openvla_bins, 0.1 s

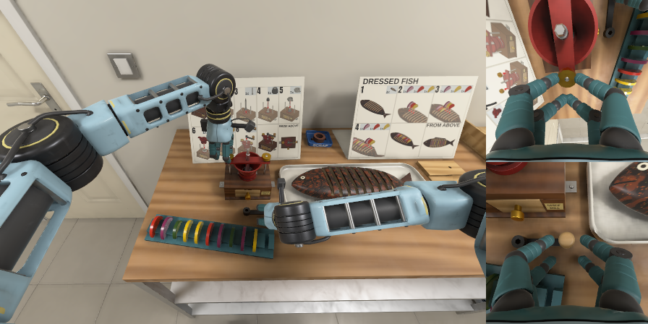R 94 152 580, -1 19 98, 100 -1 1, 36, tips 19 -26 131, 19 26 131, -19 26 131, -19 -25 131. L -60 -19 589, 0 69 72, -10 72 -69, 18, tips 19 17 129, 19 -18 130, -19 -5 130, -19 4 130. Base. Head 0 46. Camera 554, 0 -69 -72

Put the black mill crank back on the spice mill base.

128 128 128 128 128 128 82 128 128 128 128 128 128 128 128 128 128 128 128 128 127 128 128 131 130 8 128 128 128 128 128 128 128 128 128 128 128 128 128 128 128 128 128
